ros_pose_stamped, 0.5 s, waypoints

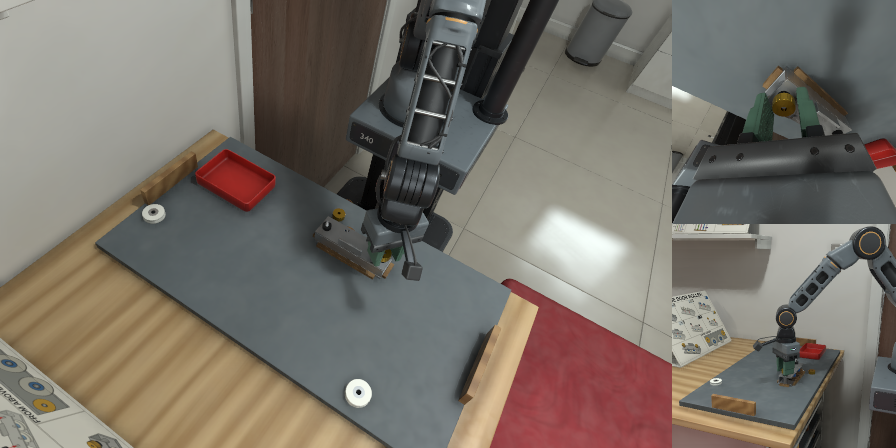R 472 146 75, 0 0 -100, 78 -62 1, 31. Camera 948 244 726, -57 -25 -78, -52 84 12
pose: {position: {x: 0.4720, y: 0.1463, z: 0.0746}, orientation: {x: 0.900, y: 0.435, z: 0.001, w: 0.002}}
gripper: {position: 0.0314}

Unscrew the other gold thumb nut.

pose: {position: {x: 0.4719, y: 0.1467, z: 0.0746}, orientation: {x: 0.961, y: 0.278, z: 0.002, w: 0.002}}
gripper: {position: 0.0004}
